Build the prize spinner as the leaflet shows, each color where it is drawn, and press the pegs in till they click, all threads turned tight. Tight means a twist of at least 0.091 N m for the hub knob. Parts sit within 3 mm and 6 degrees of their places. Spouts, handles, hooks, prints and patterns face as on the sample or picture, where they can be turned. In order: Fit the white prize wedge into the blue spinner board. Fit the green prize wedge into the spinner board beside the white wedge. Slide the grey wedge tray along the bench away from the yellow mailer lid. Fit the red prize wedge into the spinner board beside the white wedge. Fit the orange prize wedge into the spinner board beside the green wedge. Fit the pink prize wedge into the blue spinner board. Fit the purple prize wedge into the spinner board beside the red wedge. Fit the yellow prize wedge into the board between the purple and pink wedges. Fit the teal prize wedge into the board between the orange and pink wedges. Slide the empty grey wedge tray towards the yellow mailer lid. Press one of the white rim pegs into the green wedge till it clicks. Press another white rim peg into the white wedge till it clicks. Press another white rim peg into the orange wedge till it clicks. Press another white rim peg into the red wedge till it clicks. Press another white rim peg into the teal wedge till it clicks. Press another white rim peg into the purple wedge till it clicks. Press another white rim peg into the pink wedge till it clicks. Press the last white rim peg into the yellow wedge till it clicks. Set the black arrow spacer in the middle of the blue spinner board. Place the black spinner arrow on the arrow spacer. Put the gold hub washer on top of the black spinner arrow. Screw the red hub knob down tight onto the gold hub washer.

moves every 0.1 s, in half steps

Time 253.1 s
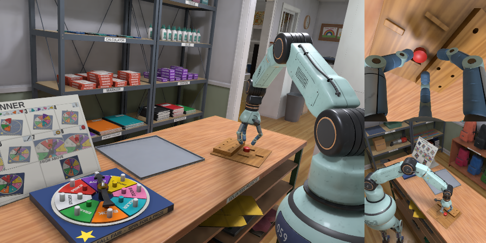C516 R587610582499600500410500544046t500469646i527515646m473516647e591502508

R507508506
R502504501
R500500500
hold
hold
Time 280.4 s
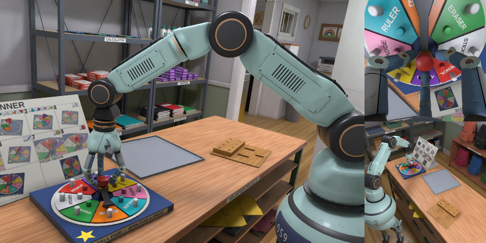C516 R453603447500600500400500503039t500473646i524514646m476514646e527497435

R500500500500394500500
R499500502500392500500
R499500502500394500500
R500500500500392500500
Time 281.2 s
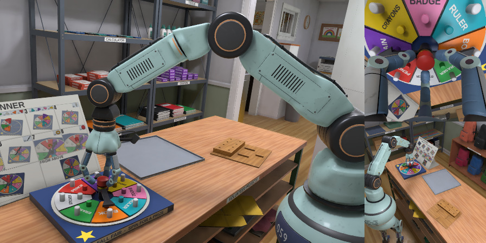C516 R453603447500600499500499400039t500473646i524514646m476514646e527497435

R500500500499394502500
R500500500500394500500
R500500500500394500500
R500500500500394500500
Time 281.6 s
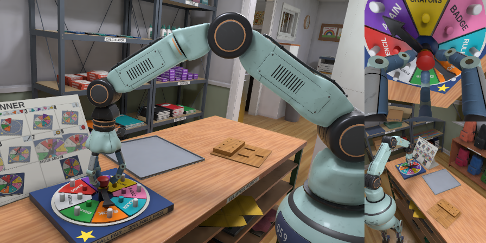C516 R453603447501600499571499430039t500473646i524514646m476514646e527497435

R500500500502402501500
R500500500500436500500
hold
hold
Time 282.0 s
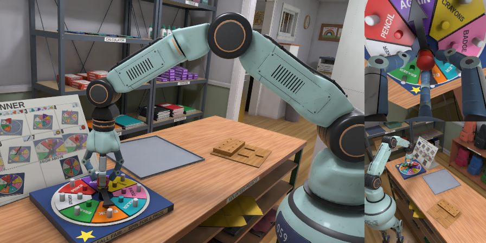C516 R453603447501600500595499470039t500473646i524514646m476514646e527497435

Rt500504500i496498500m504498500
hold
Ri496498500
Rt500500501i499499500m501499500
Rt500504499i495497498m505497498
Rt500506497i491495496m508495496
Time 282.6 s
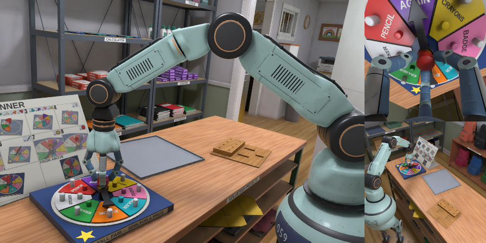C516 R453603447501600500595499470031t500477647i521512646m480512646e527497435

R500500500499506502500t500504498i495497498m505497498
R500500500500544500500i494497498m505497498
R500500500500584500500t500504499i493496498m506496498
R500500500500602500500t500506498i492495497m507495497
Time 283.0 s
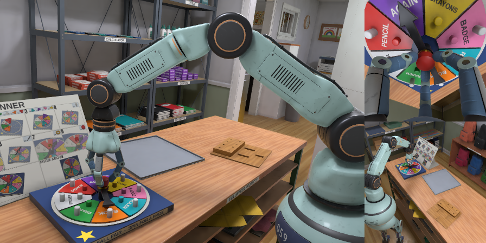C516 R453603447500600499581499441028t500478646i520511646m481511646e527497435

R500500500500604500500i491495496m508495497
R500500500500606500500t500507497i489494495m510494496
R500500500501606498500t500508497m510494495
R500500500501606498500
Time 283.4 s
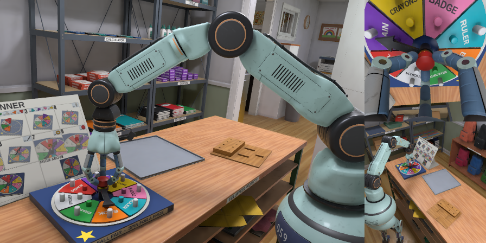C516 R453603447500600499515499401028t500478646i519511646m482511646e527497435

R500500500500606500500
R500500500500606500500
R500500500500606500500
R500500500500608500500
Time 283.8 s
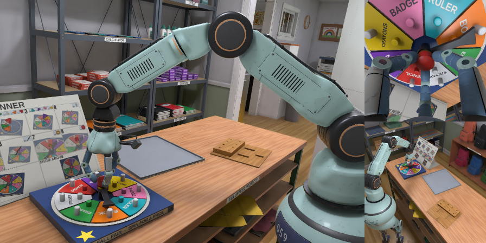C516 R453603447500600500440500420027t500478646i519510646m482511645e527497435

R500498500500606500500
R500498500500608500500
R500500500500606500500
R500500500500608500500
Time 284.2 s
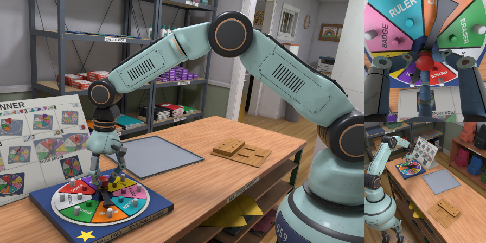C516 R453603447499600500401500487027t500478646i519510646m482511645e527497435

R500500500500606500500
R501500498500606500500i488496495m509493496
R501500498500608500500
R498500499500604500500
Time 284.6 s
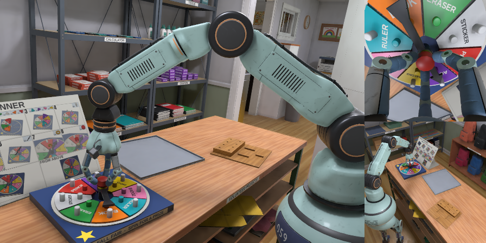C516 R453603447500600501421499562027t500478646i519511646m481510646e527497435

R498500499500606500500
R500500500500608500500
R500500500500608500500i491494496m511495495
R500500500500606500500
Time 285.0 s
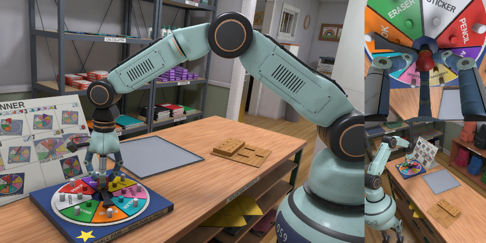C516 R453603447500600501490499599027t500478646i518511646m481510646e527497435

R500500500500606500500
R500500500500608500500
R500500500500606500500
R500500500500608500500
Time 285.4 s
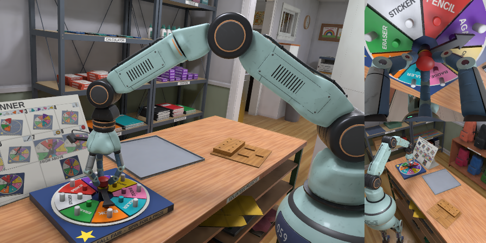C516 R453603447501600500563499578027t500478646i519511646m481511646e527497435

R498500499500608500500
R498500499500606500500
R500500500500598500500
R500500500500562500500
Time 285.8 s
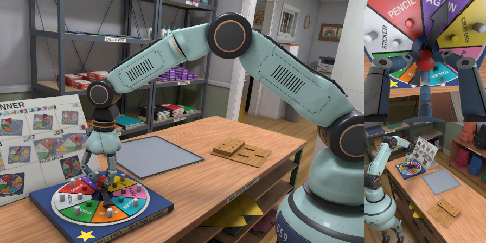C516 R453603447501600500599499511027t500478646i519511646m481511646e527497435

R500500500500524500500
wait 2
Rt500505498i492496496m507495496
Rt500502499i497499499m503498499
Rt500499500i501500500m499501500
Rt500497500i503502500m497502500
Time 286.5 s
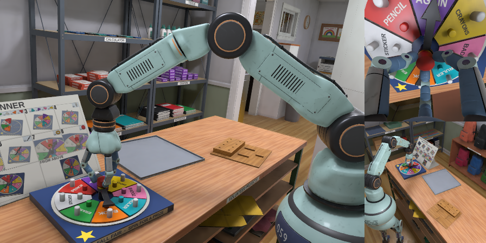C516 R453603447501600500600499501030t500477646i520512646m480512646e527497435

Rt500497500
hold
R500500500500494500500i502501500m498501500
R500500500500456500500t500499500
